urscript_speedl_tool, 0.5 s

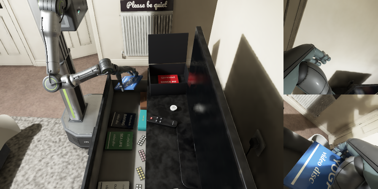R -122 954 1102, 34 93 -9, 44 -8 90, 114, tips 17 -19 144, 25 130 145, 5 131 146, -15 130 142, -33 122 123. L 131 171 1466, -1 45 -89, -100 3 3, 114, tips 18 13 147, 25 -124 148, 5 -125 149, -15 -125 145, -33 -123 122. Camera 1898, -2 70 72, 100 3 0

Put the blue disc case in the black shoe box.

speedl(in_tool([-0.213, 0.031, -0.102, 0.04, -0.08, 0.71]), a=5) # right
rq_move(0) # right
set_thumb([0.004, 0.000, 0.000]) # right
set_index([0.000, 0.000, 0.000]) # right
set_middle([0.000, 0.000, 0.000]) # right
set_ring([0.000, 0.000, 0.000]) # right
set_little([0.000, 0.000, 0.000]) # right
speedl(in_tool([0.000, 0.000, 0.000, 0.00, 0.00, 0.00]), a=5) # left
rq_move(0) # left
set_thumb([0.000, 0.000, 0.000]) # left
set_index([0.000, 0.000, 0.000]) # left
set_middle([0.000, 0.000, 0.000]) # left
set_ring([0.000, 0.000, 0.000]) # left
set_little([0.000, 0.000, 0.000]) # left
